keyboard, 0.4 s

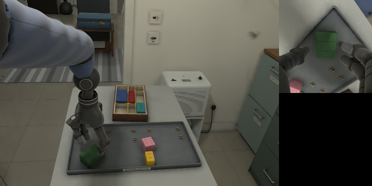R -134 589 593, 1 100 0, -76 0 65, 68, tips 0 -46 177, 15 44 178, -15 44 178. Base. Camera 677, 3 53 85, 100 -6 0

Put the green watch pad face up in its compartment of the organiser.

> a1 f5
